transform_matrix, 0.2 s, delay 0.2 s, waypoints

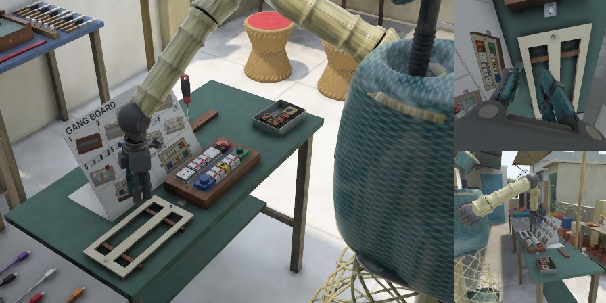R 700 198 891, 1 8 -100, -82 57 4, 36. Base. Camera -110 1146 1905, 39 -71 -59, -88 -47 -2
matrix: -0.569 -0.822 0.008 0.700 -0.819 0.567 0.081 0.198 -0.071 0.040 -0.997 0.891; gripper: 0.036
base: 0.000 0.000 0.000

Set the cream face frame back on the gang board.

matrix: -0.166 -0.986 0.000 0.709 -0.986 0.166 0.005 0.231 -0.005 0.001 -1.000 0.874
